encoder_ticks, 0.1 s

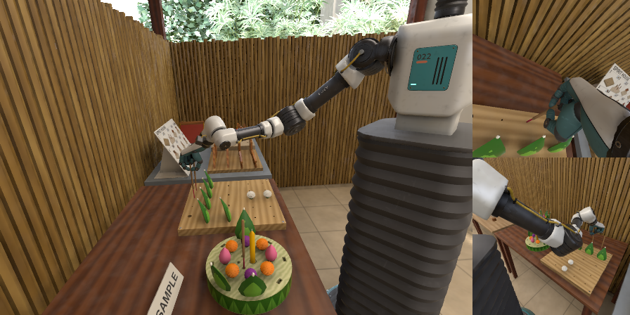R joints 14 45 68 10 -60 55, 442 -669 126, 5 -7 -100, 49 -86 9, 0, tips 17 35 106, 19 53 108, 7 43 70, -10 40 62, -21 39 56. Torso joints 448. Base. Camera 888 131 493, -62 -71 -33, -74 67 -4
2205,2562,2821,2165,1370,2670,0,17,35,106,19,53,108,7,43,70,-10,40,62,-21,39,56,448,0,0,2048

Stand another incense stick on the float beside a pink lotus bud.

2197,2585,2859,2189,1339,2671,1,18,38,105,20,51,107,7,43,69,-10,41,61,-21,40,55,448,0,0,2048
